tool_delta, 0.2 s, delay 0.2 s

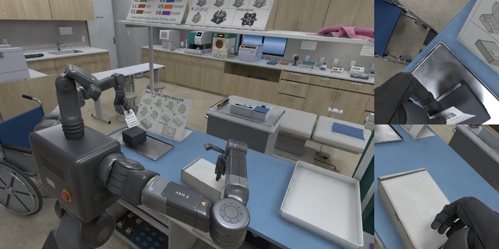R 166 635 771, -18 98 -6, 16 9 98, 34, tips 15 22 124, 21 71 125, 4 72 126, -12 72 122, -27 74 109. L -367 589 1322, 51 74 -43, 57 -67 -48, 0, tips 14 -38 124, 20 -49 125, 4 -52 125, -13 -48 122, -28 -59 109. Base. Camera 788, 2 45 89, 100 -4 0

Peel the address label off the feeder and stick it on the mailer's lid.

R504493501500503499487t500506500i500492500m500491500r500492500l500493500 L496539534500464542500t500495498i500499500m500500500r500500500l501500500 B500500500
